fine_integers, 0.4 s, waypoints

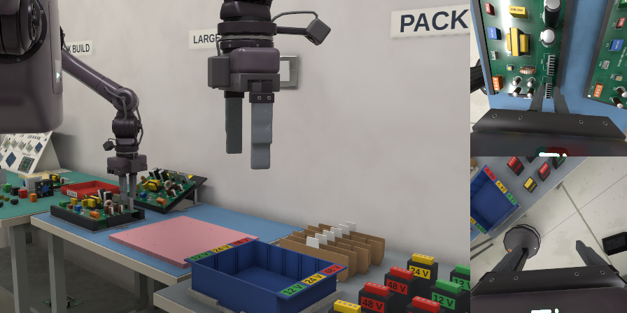R 389 -423 322, 0 0 -100, 0 -100 0, 110. L 272 468 63, 0 0 -100, 84 54 0, 19. Base. Camera 230 -999 409, 24 96 -16, 97 -24 0
38908,-42330,32219,31415,1,-30,11000,27214,46774,6252,15102,27525,-1,1904,0,0,0

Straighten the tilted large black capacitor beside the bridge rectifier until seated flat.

38883,-42327,32223,31420,1,-10,11000,25660,47325,14505,15100,27532,7,5904,-4,-6,-3
